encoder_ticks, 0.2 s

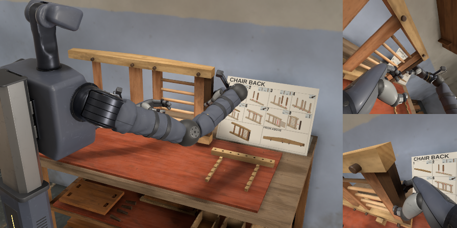R joints 56 21 -17 50 79 -73 -1, 706 -169 232, -19 75 -64, 96 26 3, 35, tips 14 22 124, 23 72 125, 5 72 125, -10 43 56, -22 41 51. L joints 12 13 -37 108 6 -21 102, 533 -70 233, 26 -96 -1, -96 -26 0, 40, tips 15 -19 125, 24 -74 126, 7 -74 125, -10 -40 66, -21 -39 59. Torso joints 687. Base. Camera -704 -1147 1000, 69 58 -43, 64 -77 -1
2686,2283,1855,2617,2946,1219,2037,35,14,22,124,23,72,125,5,72,125,-10,43,56,-22,41,51,2189,2191,1623,3281,2116,1813,3206,40,15,-19,125,24,-74,126,7,-74,125,-10,-40,66,-21,-39,59,687,0,0,2048

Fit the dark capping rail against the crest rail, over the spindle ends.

2687,2283,1856,2617,2947,1219,2037,52,15,13,124,23,80,125,6,79,125,-10,40,61,-21,40,56,2189,2192,1623,3281,2116,1814,3206,39,15,-20,124,24,-74,125,7,-74,125,-10,-40,66,-21,-39,59,687,0,0,2048
